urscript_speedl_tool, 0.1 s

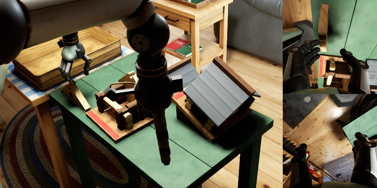R -17 519 602, 0 100 0, -16 0 99, 126, tips 0 -75 145, 23 74 147, 0 74 147, -23 74 147. L -331 755 1264, -2 100 0, 77 2 64, 55, tips 0 38 145, 23 -35 146, 0 -35 147, -23 -36 146. Base. Camera 1680, -6 57 82, 99 10 0

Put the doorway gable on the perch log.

speedl(in_tool([0.000, 0.000, 0.000, 0.00, 0.00, 0.00]), a=5) # right
rq_move(0) # right
set_thumb([0.000, 0.000, 0.000]) # right
set_index([0.000, 0.000, 0.000]) # right
set_middle([0.000, 0.000, 0.000]) # right
set_ring([0.000, 0.000, 0.000]) # right
speedl(in_tool([0.054, -0.061, 0.036, -0.06, -0.06, -0.07]), a=5) # left
rq_move(143) # left
set_thumb([0.000, 0.000, 0.000]) # left
set_index([0.000, 0.000, 0.000]) # left
set_middle([0.000, 0.000, 0.000]) # left
set_ring([0.000, 0.000, 0.000]) # left
set_base([0.000, 0.000, 0.00])
